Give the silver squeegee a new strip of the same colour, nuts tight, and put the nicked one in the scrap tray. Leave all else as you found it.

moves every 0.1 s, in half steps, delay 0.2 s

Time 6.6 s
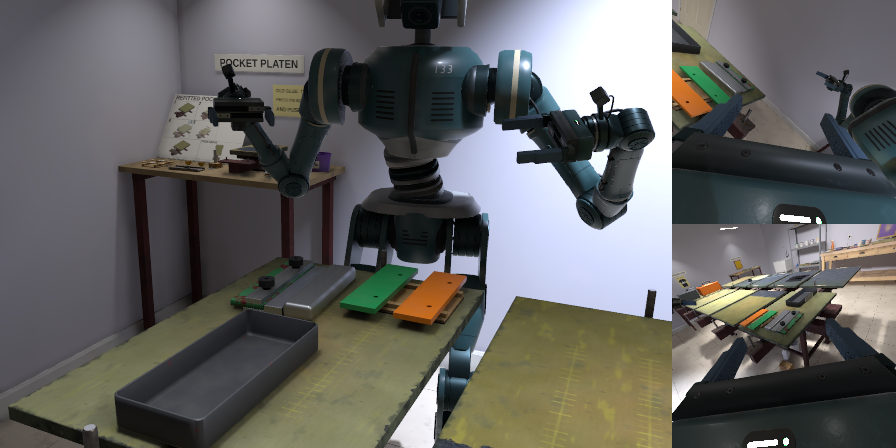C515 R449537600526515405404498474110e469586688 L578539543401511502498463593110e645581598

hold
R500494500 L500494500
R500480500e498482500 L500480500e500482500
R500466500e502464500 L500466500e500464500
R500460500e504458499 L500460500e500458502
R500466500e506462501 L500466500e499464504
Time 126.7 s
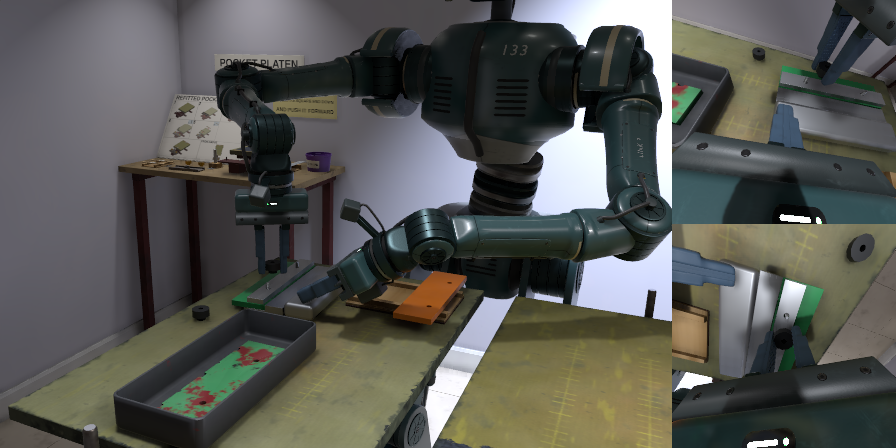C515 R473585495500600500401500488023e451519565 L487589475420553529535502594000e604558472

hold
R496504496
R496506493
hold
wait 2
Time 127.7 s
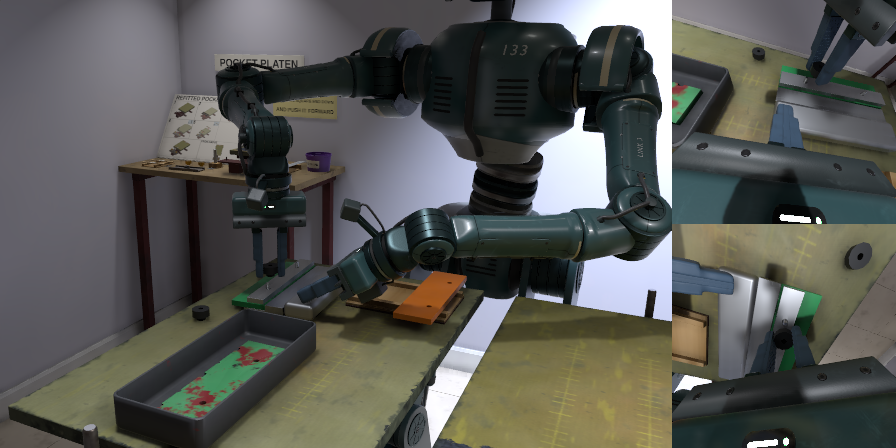C515 R471587491500600500401500488023e453520562 L487589475420553529535502594000e604558472

R496518496
R497516497500508500500
R497514497500550500500
R497512497500594500500
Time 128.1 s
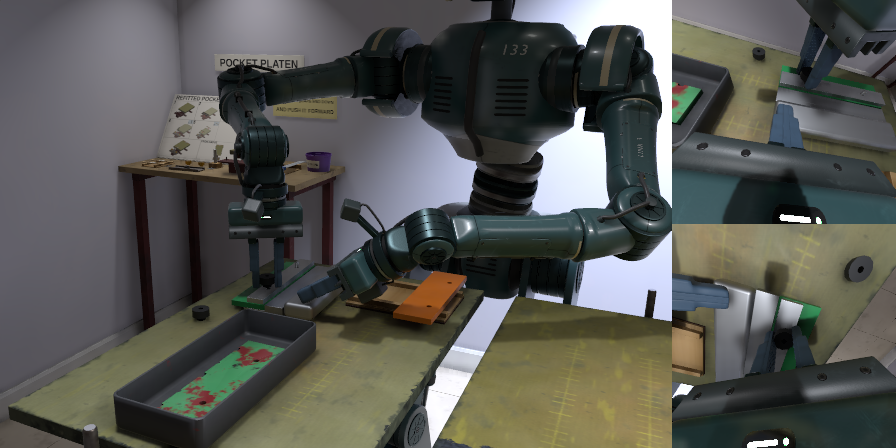C515 R471589490500600499400500491023e453520561 L487589475420553529535502594000e604558472

R497512497500614500500
R497512497500618500500e500502500
R497512497500618500500
R497512497500618500500
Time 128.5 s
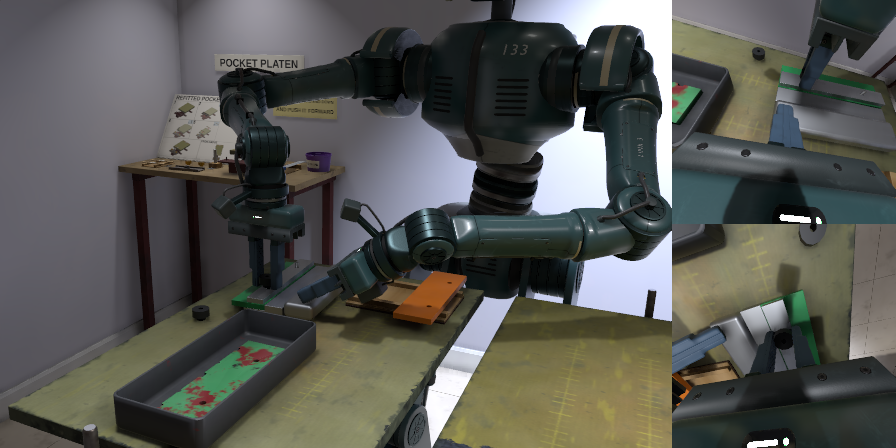C515 R471589490500600499423500564023e453521561 L487589475420553529535502594000e604558472

R497512497500618500500
R497512497500618500500e501506499
R499512496500618500500e501504499
R499512496500620500500e501508499
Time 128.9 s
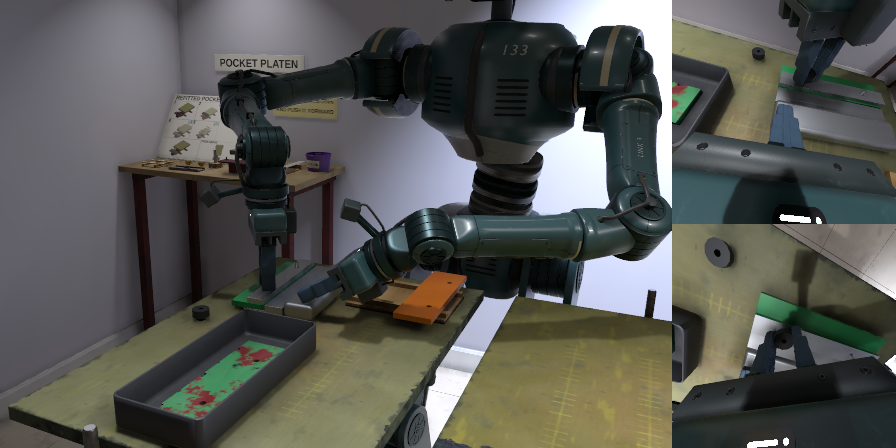C515 R471589490499600500502500600023e454522561 L487589475420553529535502594000e604558472

R499510496500618500500e501508499
R499510496500618500500e501510501
R499510496500618500500e501508501
R499508496500618500500e501506499
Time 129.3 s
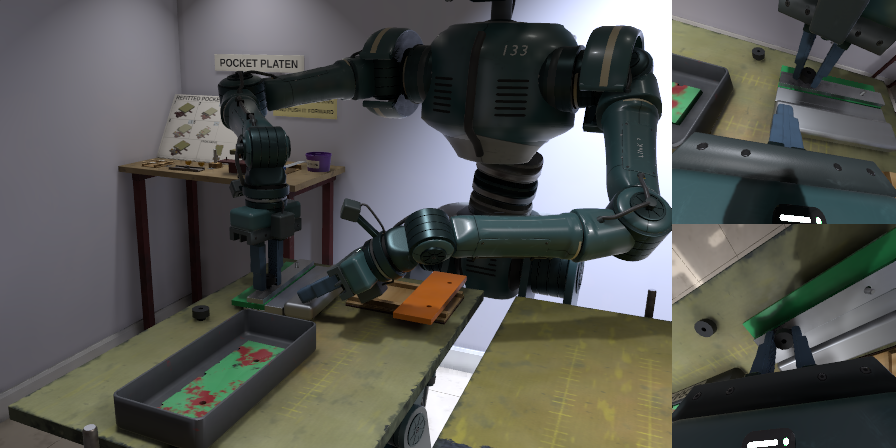C515 R471590490499600500579501561023e454523561 L487589475420553529535502594000e604558472

R499508496500618500500
R497508494500620500500
R497506494500620500500
R497506494500618500500e501504499
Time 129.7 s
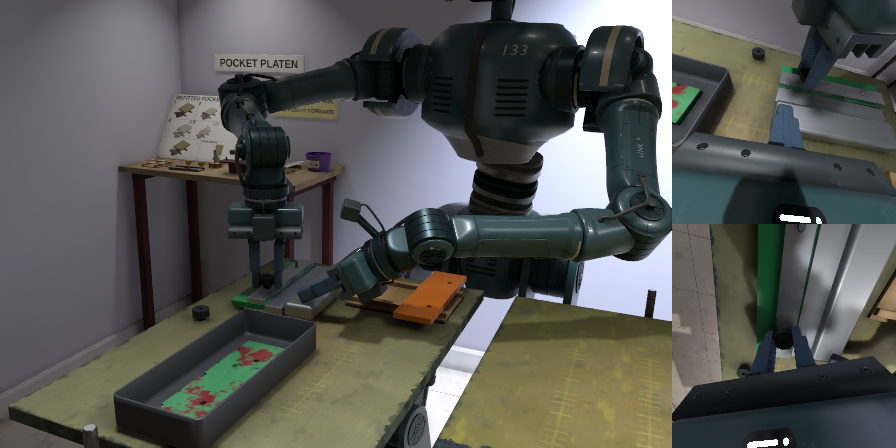C515 R471590490500600500597500476023e454525561 L487589476420553529535502594000e604558472

R497506494500618500500
R497506494500620500500
R497504494500618500500
R497504494500618500500e501506501
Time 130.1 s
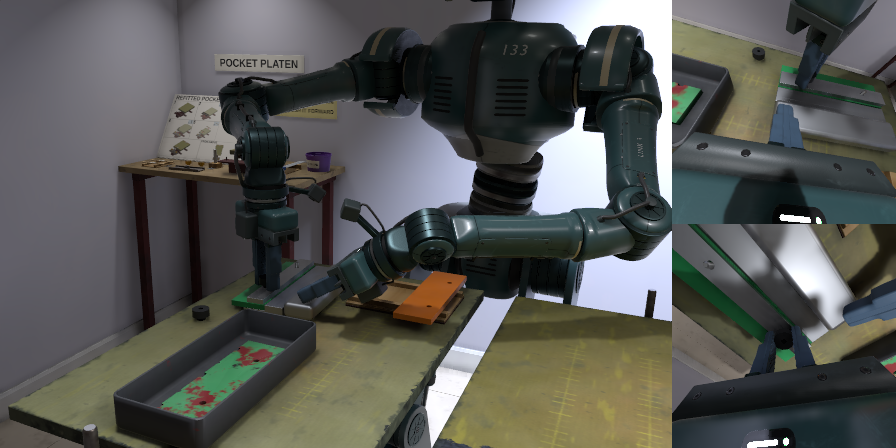C515 R471590490500600500542500409023e454527562 L487589475420553529535502594000e604558472

R497504494500620500500
R497504494500620500500
R497504494500618500500e501506499
R497504494500610500500
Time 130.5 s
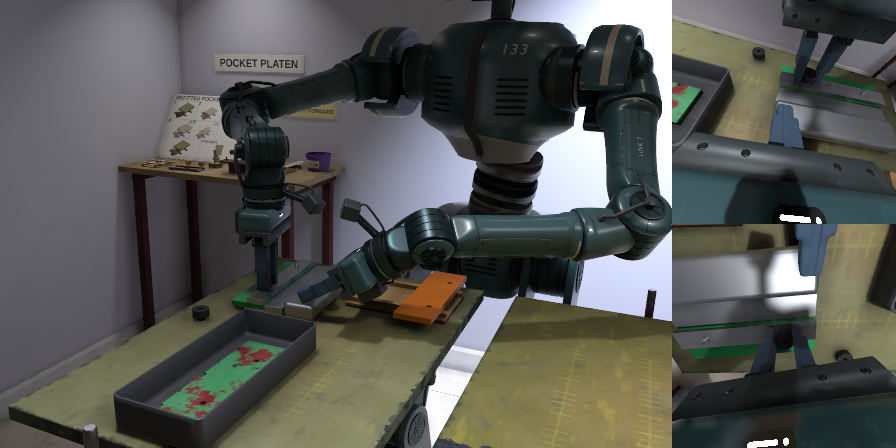C515 R471590490500600500455500411023e455529562 L487589475420553529535502594000e604558472

R497504494500570500500
R497504494500526500500
hold
hold
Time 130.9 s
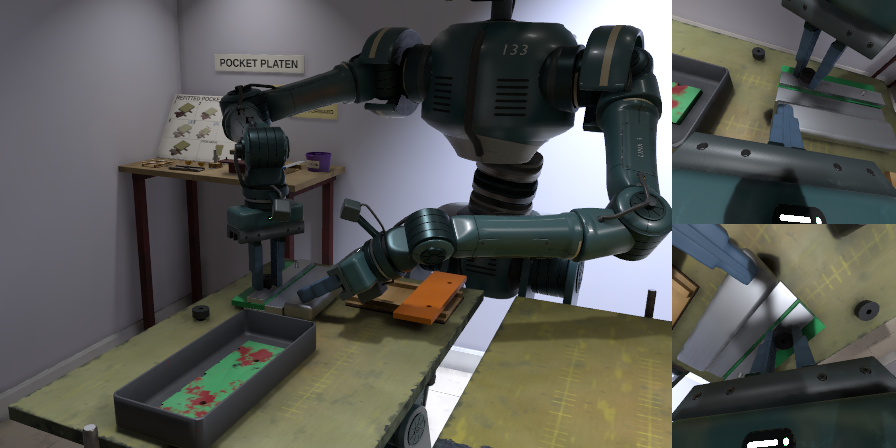C515 R471590490500600500416500446023e455530562 L487589475420553529535502594000e604558472

R497502494500450500511
R496502496500400500500
R497500497500384500500e497486497
R497500497500382500500
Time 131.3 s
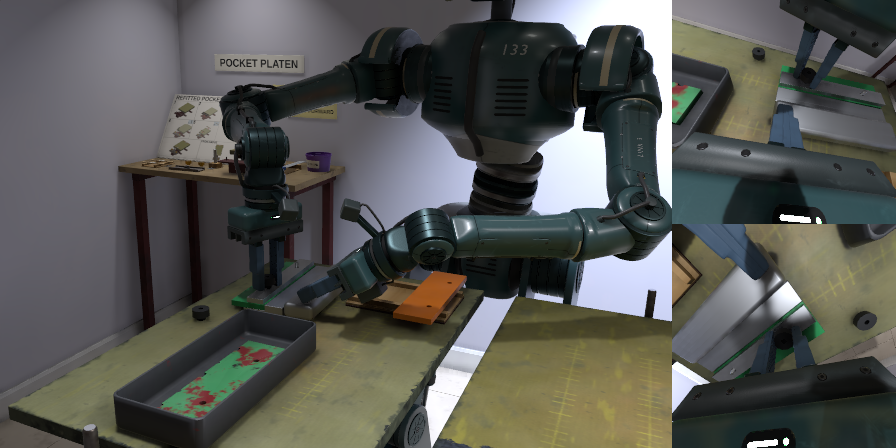C515 R471590490500600500441500419023e455529562 L487589475420553529535502594000e604558472

R497500497501382499500
R497500497501382499500
R497502497500382500500e497486500
R499502499500384500500
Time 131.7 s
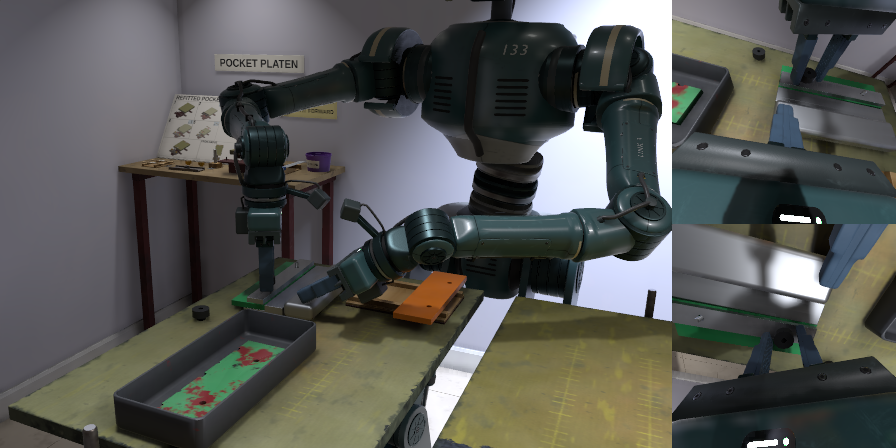C515 R471589490500600500527500404034e454527562 L487589475420553529535502594000e604558472

R499502499501384499500
R497502497501384499500
R496502498500382500500e499492499
R496502498500382500500
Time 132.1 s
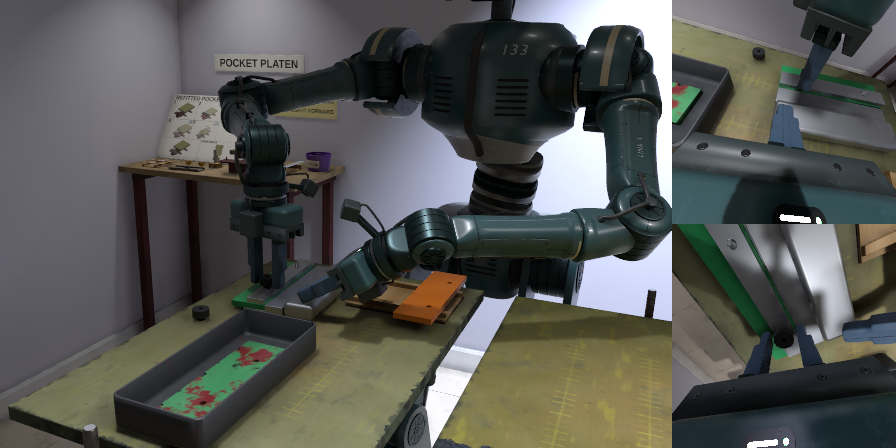C515 R471589490500600500592500460034e454525562 L487589475420553529535502594000e604558472

R497504497500384500500
R497504497501384499500e499490499
R497504497501382499500
R497502497500382500500
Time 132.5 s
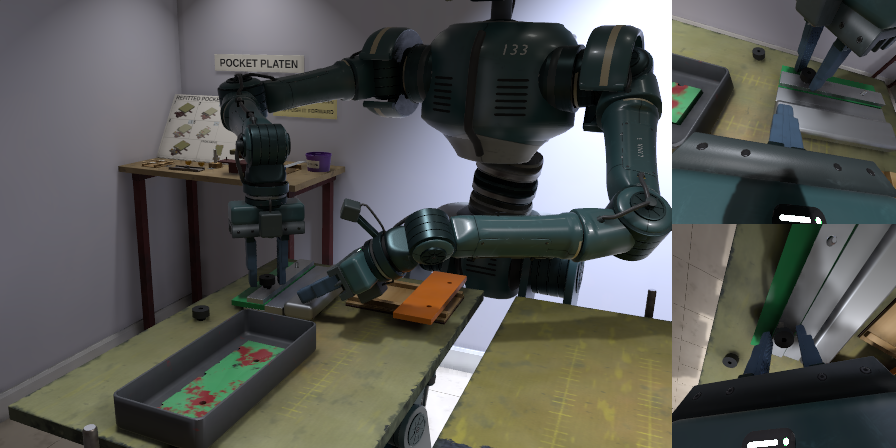C515 R471589490500600500588500547034e454523562 L487589475420552529535502594000e604558472

R499504499500382500500
R497504497500384500500e499490501
R497504497501384499500
R497502497501384499500
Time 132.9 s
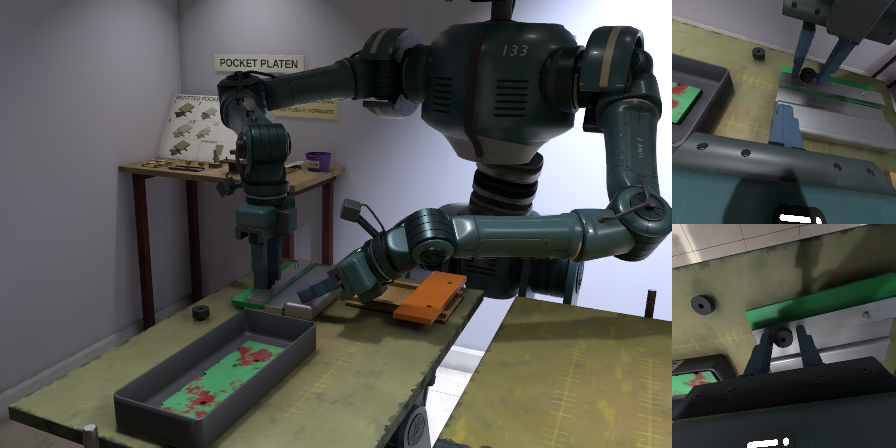C515 R471589490499600499518501598034e453522562 L487589475420553529535502594000e604558472

R497504497500382500500
R497504497500382500500e499494501
R497504497500382500500
R497504497501384499500
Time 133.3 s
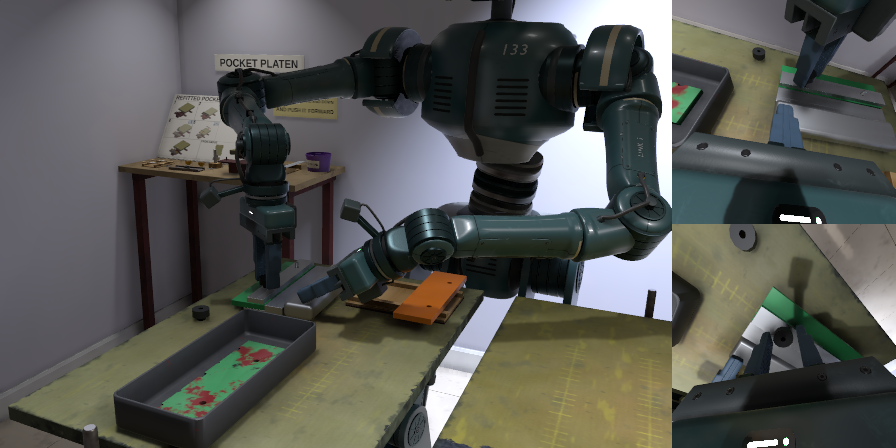C515 R471589490499600499434500575034e453521561 L487589475420553529535502594000e604558472

R497504497501384499500e500492497
R497504497500390500500
R497502497500432500500
R497504497501478499500
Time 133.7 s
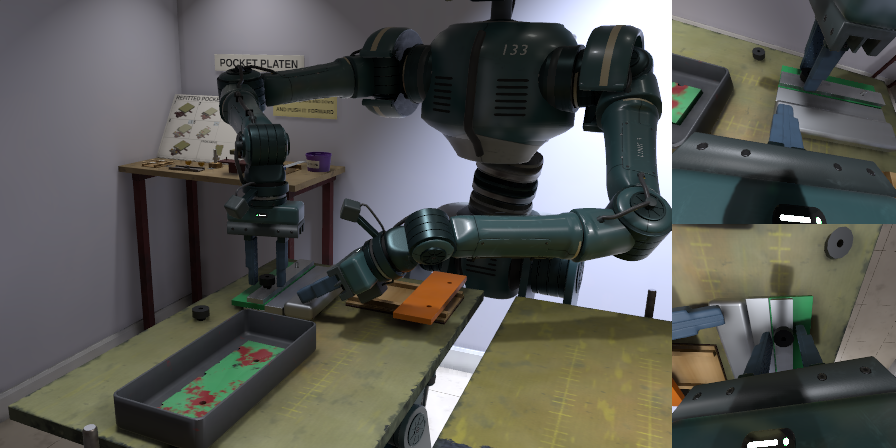C515 R471588490500600499400500498034e453520561 L487589475420553529535502594000e604558472

hold
hold
R497504497500550500466
R497504497500600500500
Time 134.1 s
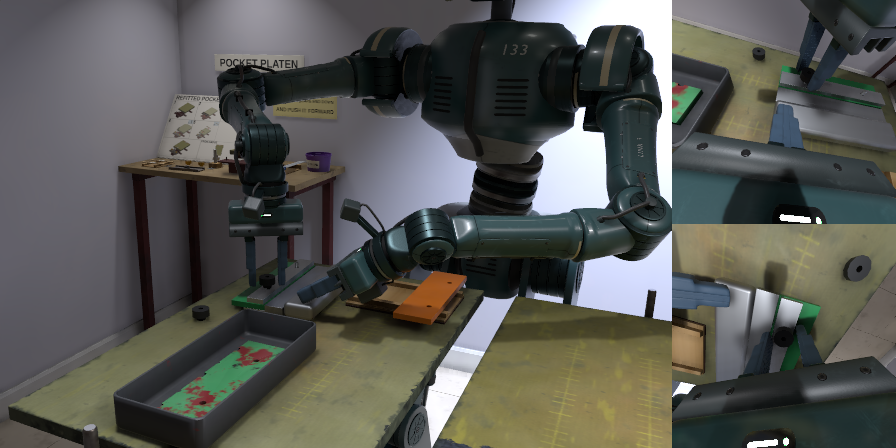C515 R471588490500600500401500488034e453520561 L487589475420553529535502594000e604558472

R497504497500616500500e500502500
R497502497500616500500
R497502497500618500500
R496502496500618500500e500500500
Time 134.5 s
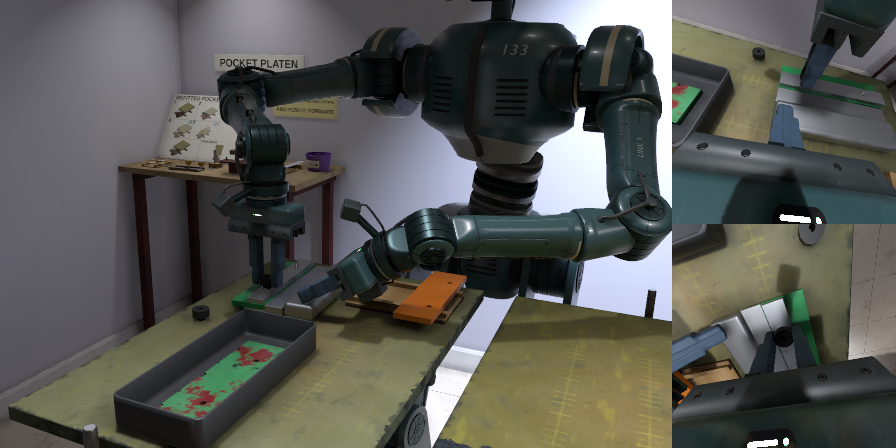C515 R471589490500600499423500564024e453521561 L487589475420552529535502594000e604558472

R496502496500618500500
R496502496500618500500
R497502497500616500500
R497502497500616500500e500500500
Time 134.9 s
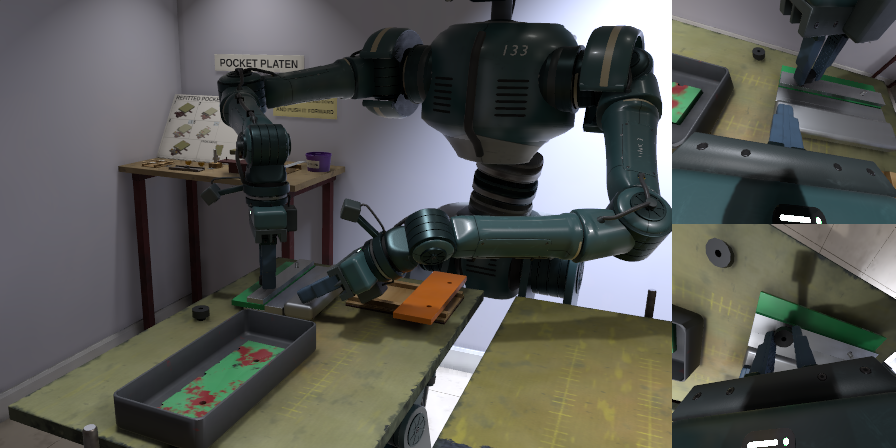C515 R471589490499600500503500600024e453522561 L487589475420552529535502594000e604558472

R496502498500618500500
R496502498500618500500
R496502498500618500500
R497502497500618500500e500502503
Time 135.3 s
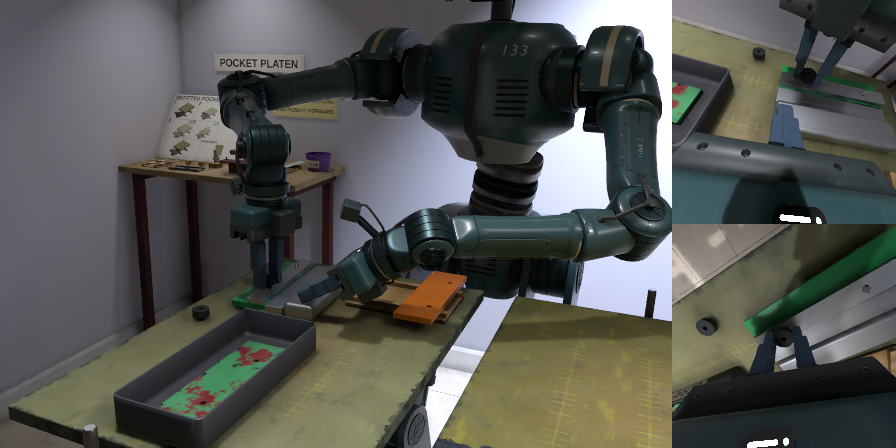C515 R471589490499600500580501560024e454523561 L487589475420552529535502594000e604558472

R497502497500618500500
R497502497501616499500
R497502497500616500500
R497502497500618500500e500502500
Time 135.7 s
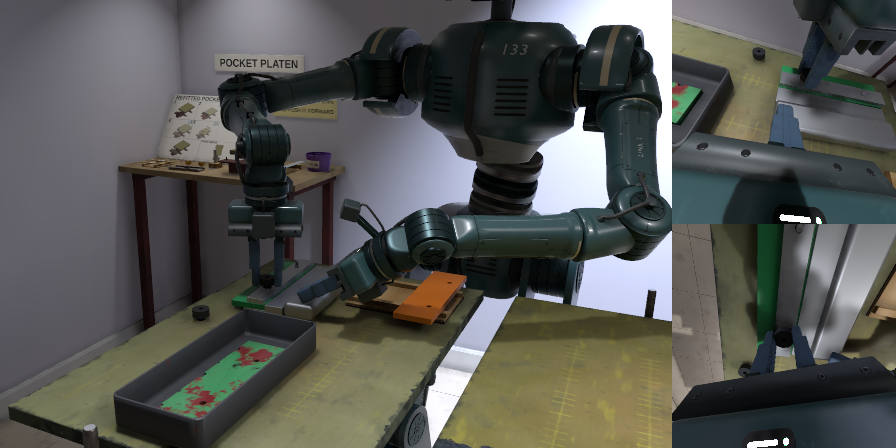C515 R471589490500600500597500475023e454525561 L487589475420553529535502594000e604558472

R497502497500618500500
R497502497500616500500
R497502497500616500500
R497502497500618500500e500504503
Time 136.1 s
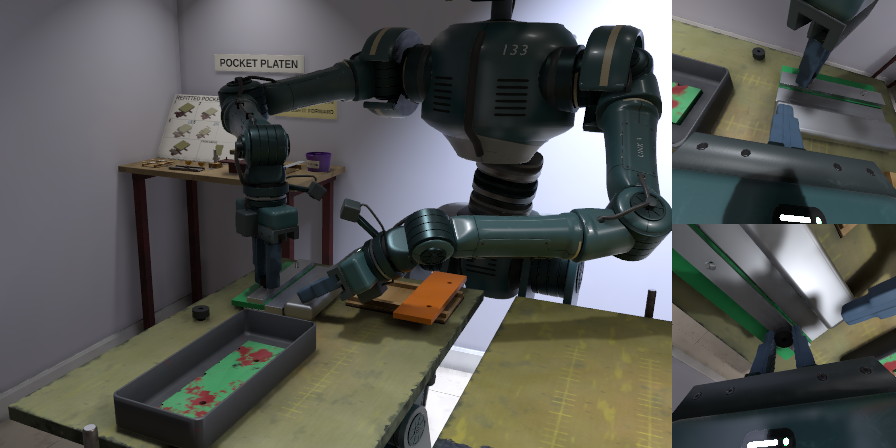C515 R471589490500600500541500409023e454526562 L487589475420552529535502594000e604558472

R499502496500618500500
R499502496500616500500
R499502496500618500500e500504503
R499502496500610500500
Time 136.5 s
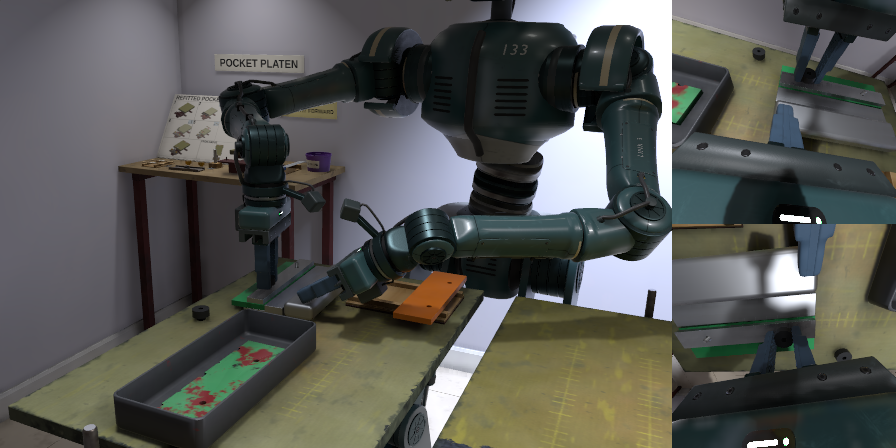C515 R471589490500600500455500411023e454528562 L487589475420553529535502594000e604558472

R499502496500568500500
hold
hold
hold
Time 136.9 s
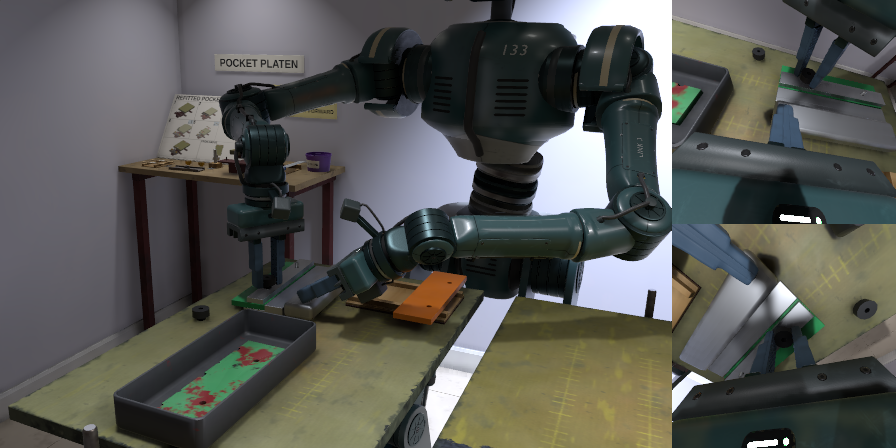C515 R471589490500600500416500446023e454529562 L487589475420553529535502594000e604558472

R497502497500452497511
R497502497500402497500
R497502497500384500500e499488496
R499504499500382500500
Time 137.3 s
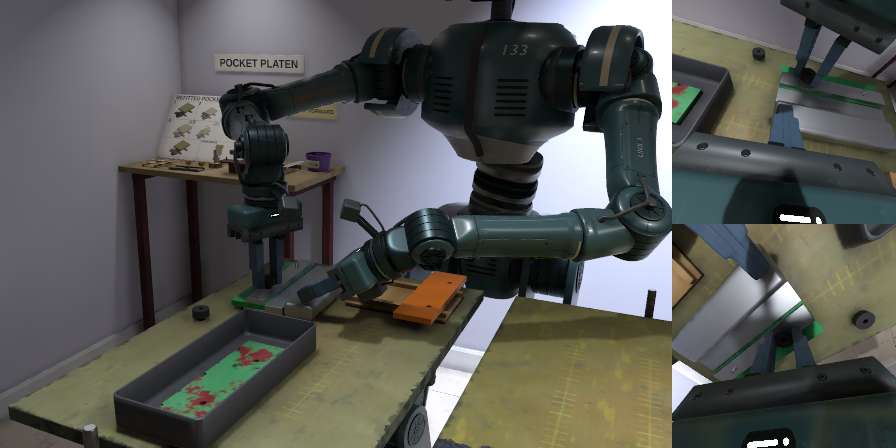C515 R471589490501600500441500419032e454529562 L487589475420553529535502594000e604558472

R496504498500382500500
R496506498500382500500e499490496
R496504498501384499500
R497504497501384499500
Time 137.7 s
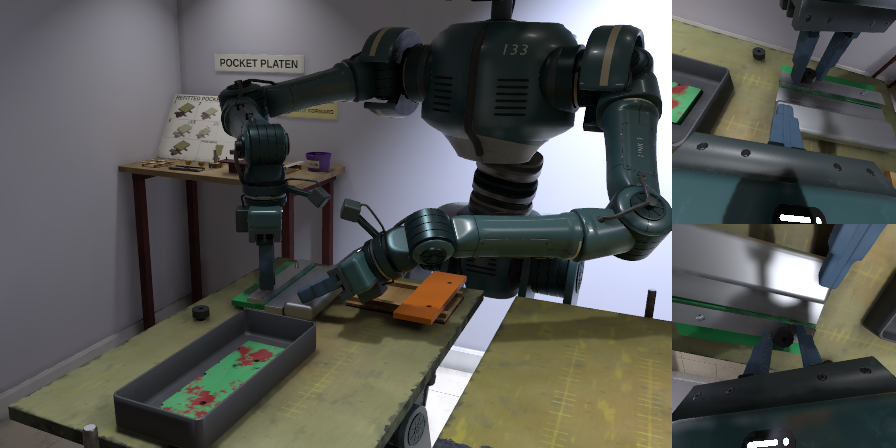C515 R471589490500600500527500404034e454526562 L487589475420553529535502594000e604558472

R497504497500382500500
R497504497500382500500e499490499
R496502498500382500500
R497504497500384500500
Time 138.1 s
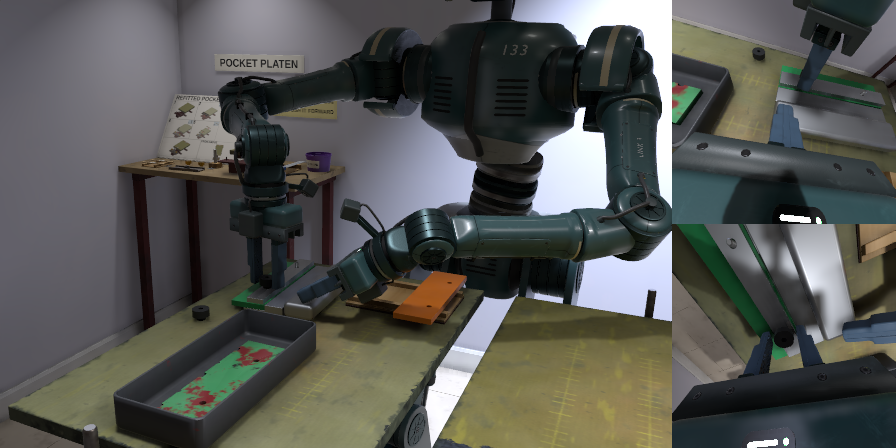C515 R471589490500600500592500461034e454525562 L487589475420552529535502594000e604558472

R497504497500384500500
R497504497501382499500e500492497
R497502497501382499500
R497504497500384500500
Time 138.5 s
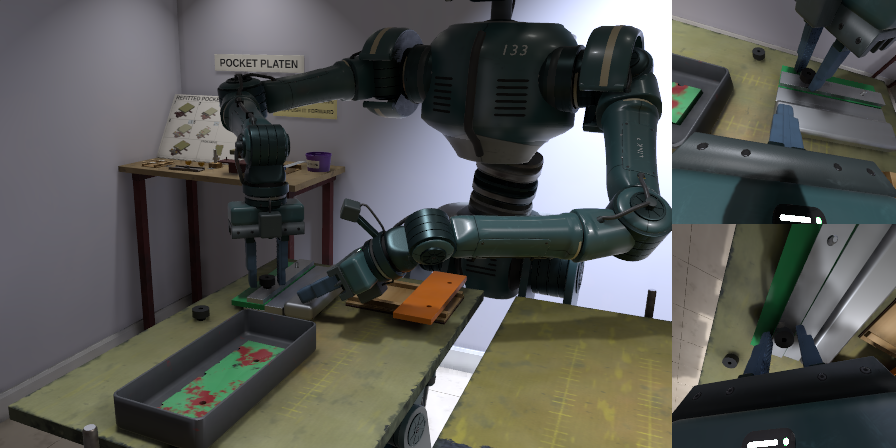C515 R471589490500600500588500547034e454524562 L487589475420553529535502594000e604558472

R497504497500384500500e499490499
R497504497500382500500
R497504497500382500500
R497504497500382500500
